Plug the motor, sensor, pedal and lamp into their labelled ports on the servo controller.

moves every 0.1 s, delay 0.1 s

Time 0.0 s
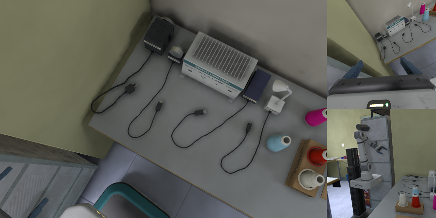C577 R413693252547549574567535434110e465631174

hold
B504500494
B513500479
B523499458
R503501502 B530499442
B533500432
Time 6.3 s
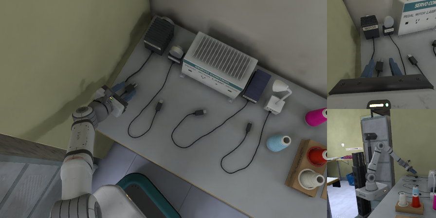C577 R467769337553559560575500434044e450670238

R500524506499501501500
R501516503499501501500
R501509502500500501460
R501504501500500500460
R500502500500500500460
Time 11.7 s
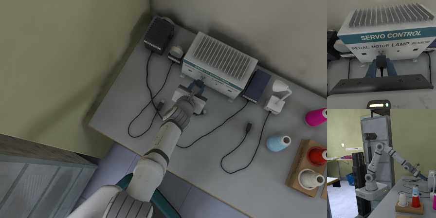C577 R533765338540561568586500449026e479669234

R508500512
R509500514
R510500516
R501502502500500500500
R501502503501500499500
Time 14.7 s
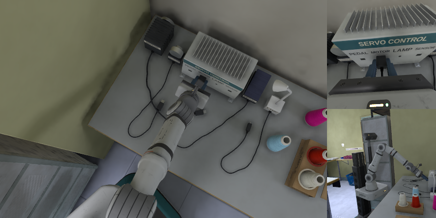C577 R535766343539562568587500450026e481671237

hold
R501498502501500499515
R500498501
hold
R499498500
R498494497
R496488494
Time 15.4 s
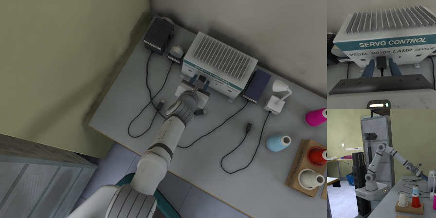C577 R535765343540561569587500450041e480670236

R494484492
R492483490
R488486488500501500500
R483490486500502500500
R471500482499503500500
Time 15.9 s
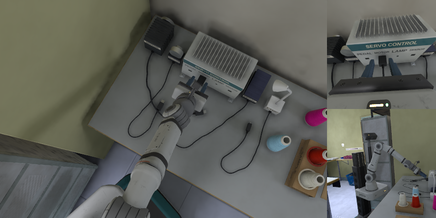C577 R530757338540561569586500449041e475666228

R461508477499504501500
R455514476499505501500
R455518477499505501500
R456519478499505501500
R458518478499504501500
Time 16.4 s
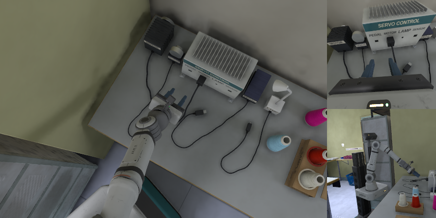C577 R509763326545562564582500442041e466663221

R463515480499503501500
R469513484500503501500
R479509490500503501500
R487506494
R494503497
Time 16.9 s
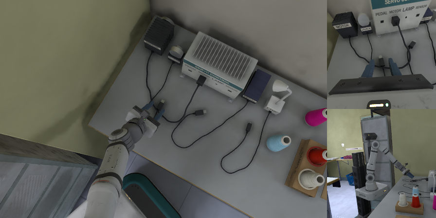C577 R492769317549563561578500437041e461662220

hold
hold
hold
hold
R505503505499500500494
R510506511498501501500
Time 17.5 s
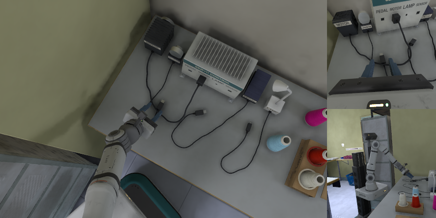C577 R492770317548563561578500437041e461663221

R514509515497501502500
R515511515
R509517510498500501500
R503519504
R499514499
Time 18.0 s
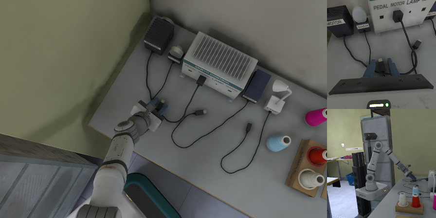C577 R497777323547567557577500437035e464666231

R497507496500500500465
R497503496
hold
hold
hold
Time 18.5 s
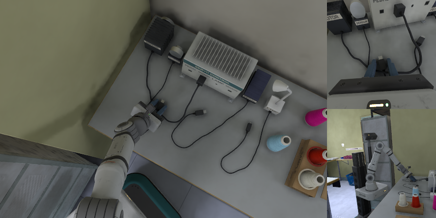C577 R496779323548566558577500437022e463666232

R500503497
hold
hold
hold
R504503504
R509502511
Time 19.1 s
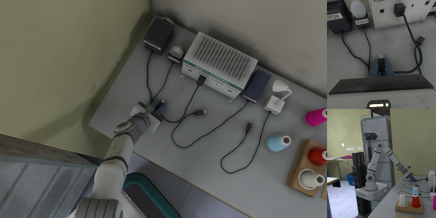C577 R497779323547566558578500437018e464666232

R518500525
R523498534
R525491536
R523482531
R519472519
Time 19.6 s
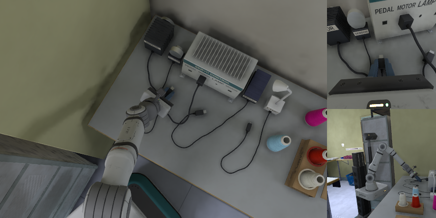C577 R508776339547567557577499437017e468670240

R514467507
R509468500
R506474498
R504482498
R502489498
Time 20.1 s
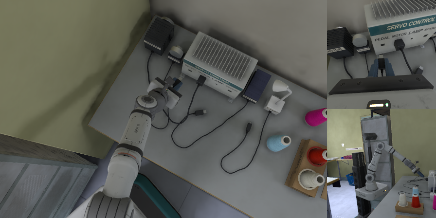C577 R513761340547567558577500437017e469667233

R501495499
hold
R500500500
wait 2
R507499496
R516499491500499500500
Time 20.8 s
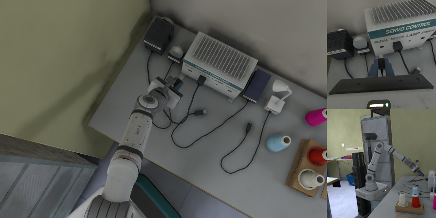C577 R514760340547567558578500437017e469667232

R528499485499497501500
R537500480498496502500
R542500478498495501500
R541501478499495500500
R533502482500497500500
